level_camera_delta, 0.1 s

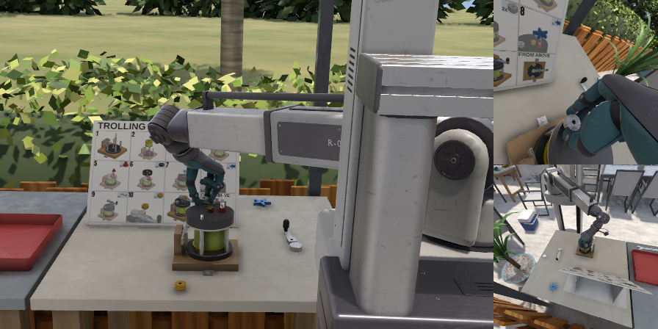R -91 481 1300, -1 100 1, 80 1 60, 18, tips 13 29 122, 24 62 123, 6 63 122, -8 29 64, -17 31 56. Base. Camera 621, 1 29 96, 100 -3 0

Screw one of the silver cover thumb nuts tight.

R499499502500534499501t500500500i500501500m500500500r500499500l501500501 B500500500
